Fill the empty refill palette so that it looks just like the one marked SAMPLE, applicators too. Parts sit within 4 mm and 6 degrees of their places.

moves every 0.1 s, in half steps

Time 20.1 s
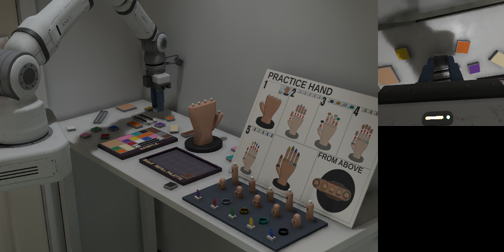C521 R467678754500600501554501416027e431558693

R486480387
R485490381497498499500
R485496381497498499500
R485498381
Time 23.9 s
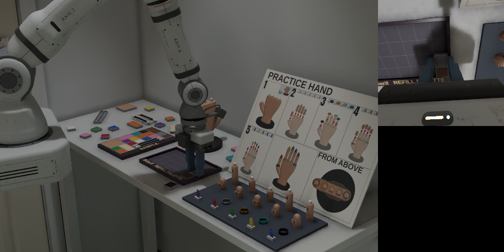C521 R497684634500600500562500422029e462539629

hold
hold
R498492501
R497480504
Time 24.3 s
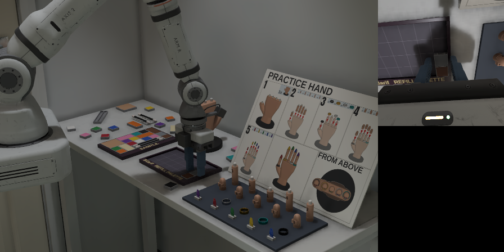C521 R497683634500600500562500422037e462538629

R485468522
R465464549
R446470575500502500500
R435482593
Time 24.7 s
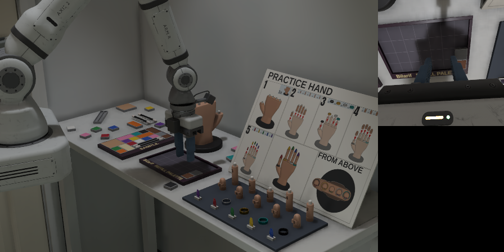C521 R488676646500600500561500421037e455532634

R430490600
R428496601
R430498602
R433500603502502499500
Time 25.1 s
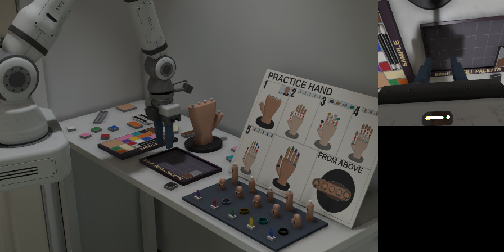C521 R474675668500600499561499421037e446530649

R443500609
R458500614501502502500
R489500618
R528500613
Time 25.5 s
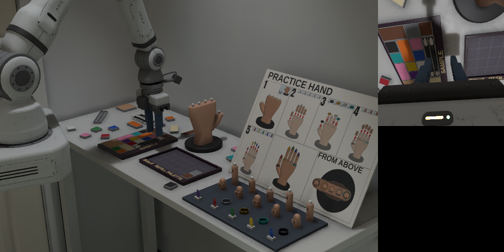C521 R467675689500600499560499420037e438532663

R563502598
R590502581
R597508565502502499500
R592516555
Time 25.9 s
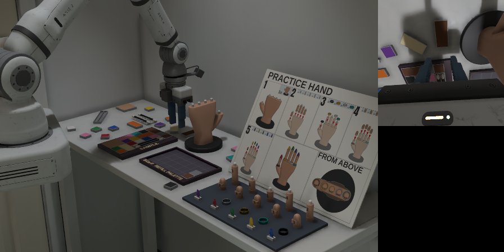C521 R486676708500600500560500420037e444542670

R570524539
R537528521
R513522507
R503510501
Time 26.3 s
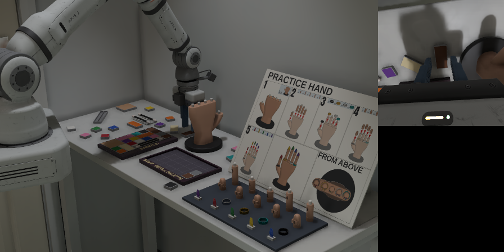C521 R494681713500600500560500420037e449550673

hold
hold
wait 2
R500508500
R500516500
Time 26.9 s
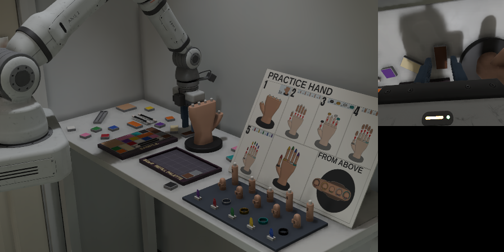C521 R494682713500600500560500420037e450551673

R500518500
R500514500
hold
hold
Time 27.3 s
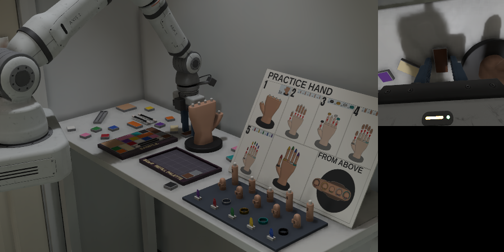C521 R494685713500600500560500420037e451553674

hold
R499500498500502500488
hold
hold
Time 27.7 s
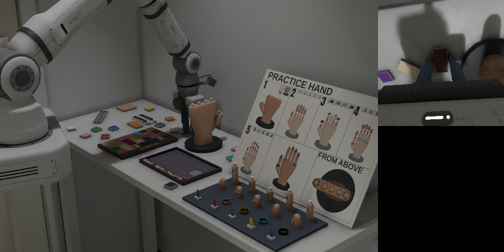C521 R494685712500600500559500419033e451553674

hold
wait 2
R500490500
R498476501
R493450495
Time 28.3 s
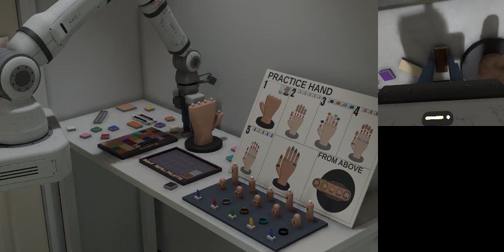C521 R494684712500600500559500419027e450551674

R482422487501498502500
R461414471
R433426452
R414454435
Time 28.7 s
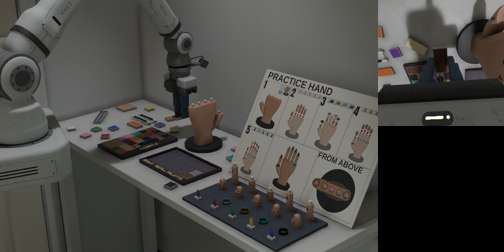C521 R486667707500600501559501420027e441536666

R407484421
R426508406498498501500
R463518390
R507520384
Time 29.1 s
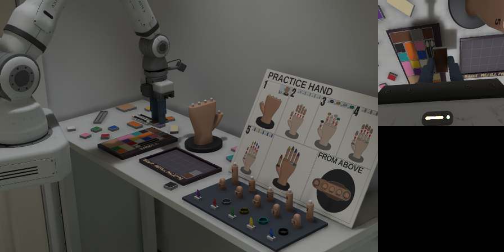C521 R471666687500600500560500420027e436527657

R543520387500498500500
R569518396
R581520403
R588520406
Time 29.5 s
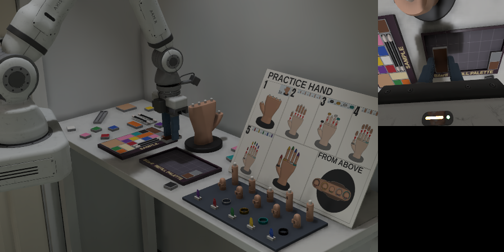C521 R483671664500600501561501421027e446528646

R591522409
R589524412497498499500
R581528419
R562530439
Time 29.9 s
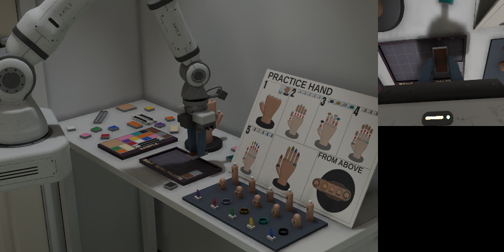C521 R500676646499600500562501421027e458535635

R535530465
R516522487
R505510497
hold
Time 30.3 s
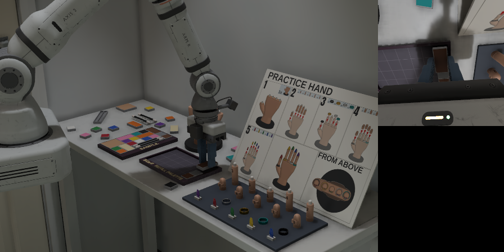C521 R505680641500600500562500421027e462539632

hold
hold
hold
R500502500
R500504500
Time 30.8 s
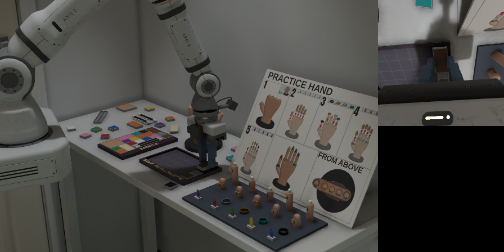C521 R505681641500600500562500421027e462540632

R500510500
R500512500
R500512500
R502510499
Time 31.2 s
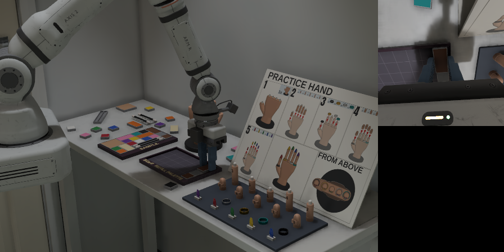C521 R505683641500600500562500421027e464541632

hold
hold
R500500500
hold
R500500500500500500510
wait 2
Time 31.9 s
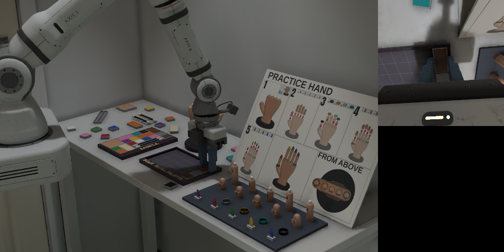C521 R505684641500600500562500421027e464542632

hold
R500498500
R496486502
R490472510500498500500
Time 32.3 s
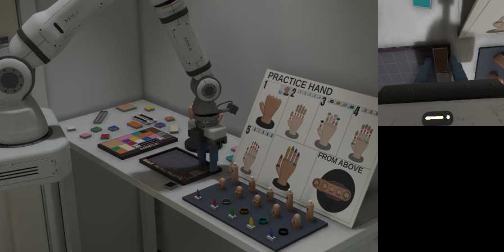C521 R505683641500600500562500421037e464541632

R466464534500494500500
R442466561500490500500
R423476581500486500500
R414486588500484500500
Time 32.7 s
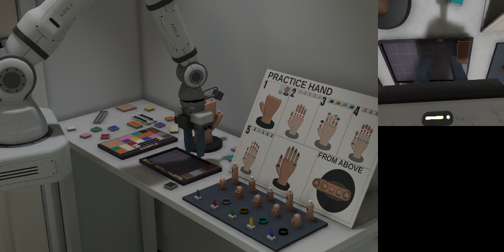C521 R497676650500600500566500425037e455534639

R411494592500482500500
R411498592501480502500
R412500594503480501500
R412500594501478502500
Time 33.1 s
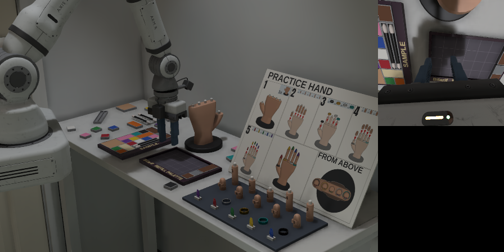C521 R478675670500600500575500434037e445531653

R413500595501476502500
R415498599501476502500
R419498602502476499500
R422500602502476499500
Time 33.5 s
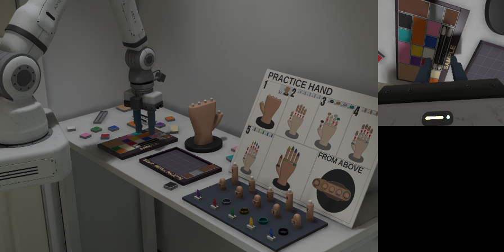C521 R458675693501600500587499450037e433531667

R423500604501474502500
R426500607501476502500
R429500607501476502500
R430500609501476502500
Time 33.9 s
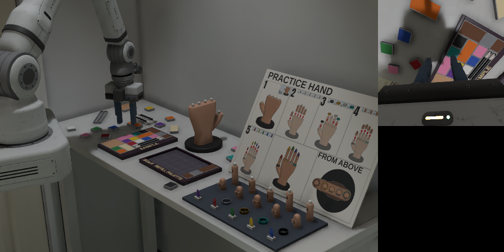C521 R442675716500600500594499467037e421533679

R431500611501478502500
R431502611501480502500
R433504610501482502500
R434506609503482501500
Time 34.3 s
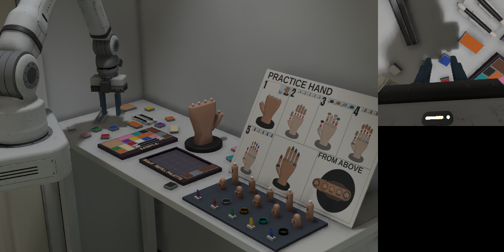C521 R428675740500600499598500481037e411540689

R437512601502486499500
R445518587500488500500
R465524556
R485526527
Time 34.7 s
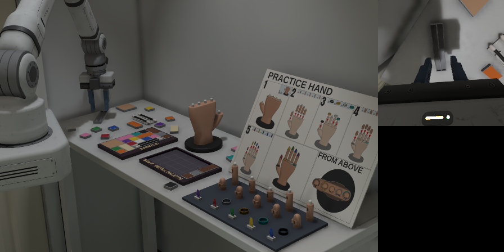C521 R417679758500600499599500490037e404550698

R498518508503500501500
hold
hold
hold
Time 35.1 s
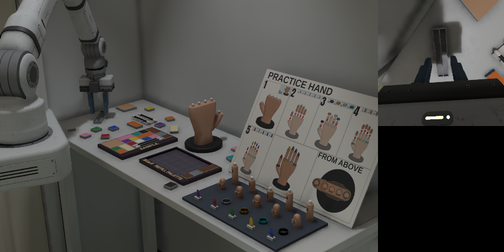C521 R416681759500600500600500490037e404552700

hold
R501502502
R503506505
R503512505
R502514504
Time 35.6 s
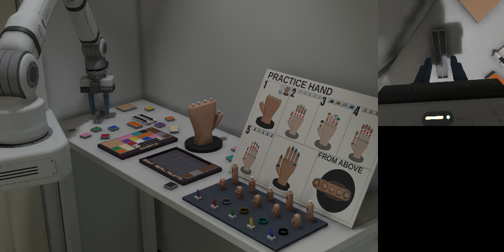C521 R417683759500600500599500490037e404553700

R499512503
R501510502
R500506500
hold
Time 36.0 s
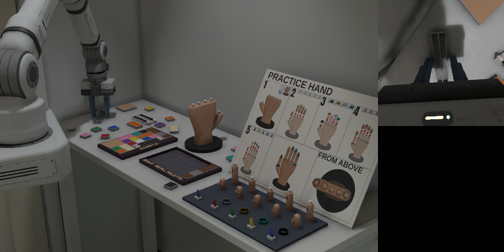C521 R417685760500600500599500490037e404555701

hold
hold
R500500500500500500488
hold
hold
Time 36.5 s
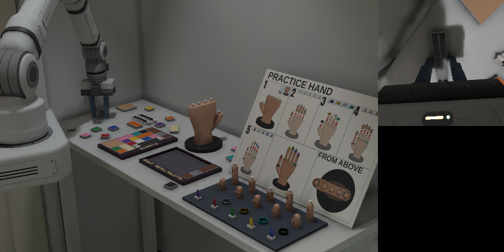C521 R417685760500600500599500490035e404555701

hold
hold
hold
R500490500
R501476497500498500500
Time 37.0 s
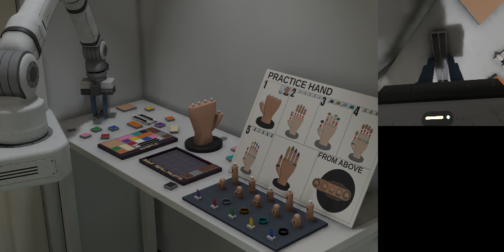C521 R417684760500600500600500490027e404554701

R512462480500496500500
R528454451500492500500
R545460423500488500500
R555476401500484500500
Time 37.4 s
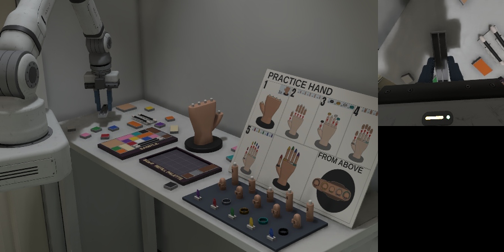C521 R424675748500600501600500497027e407544694

R561492391500482500500
R564498387499480498500
R564500387497478499500
R565500389497476499500
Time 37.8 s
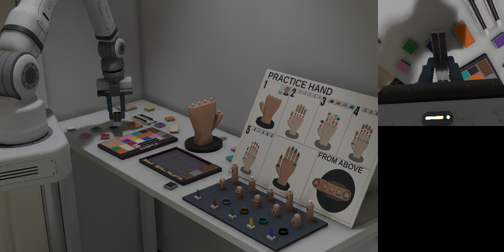C521 R437675724500600500599500513027e416536683

R565500389500476500500
R564500387500476500500
R564500387499476498500
R563500390499474498500
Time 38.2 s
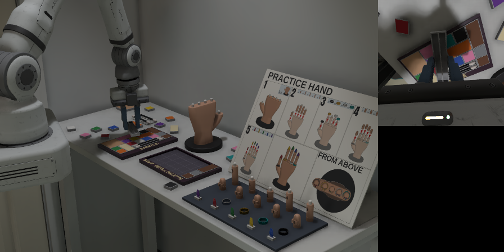C521 R450675699500600501595500531027e427531672

R563500390497474499500
R565500389497476499500
R565500389499476498500
R564500387499478498500
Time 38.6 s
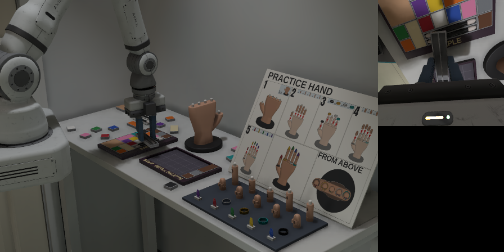C521 R464675676500600501588500548027e438529659

R564500387499480498500
R566500388499480498500
R563504395498484501500
R558512402498486501500
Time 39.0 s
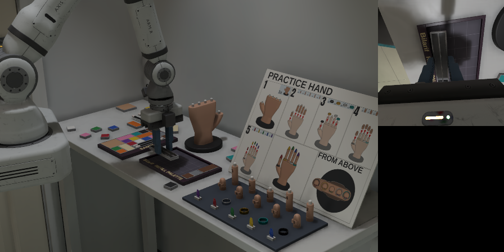C521 R476676652499600501581500559027e448529643

R545520428499490498500
R525526459
R510524485
hold
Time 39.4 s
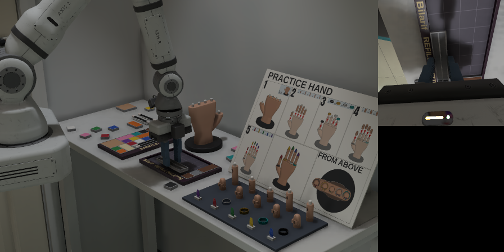C521 R481681644500600500579500561027e455532636

hold
hold
hold
hold
R499502498500498500500
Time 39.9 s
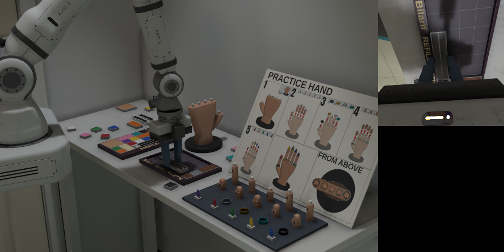C521 R481681644500600500579500561027e455533637

R501504497
R501508497
R500510500
R499512498
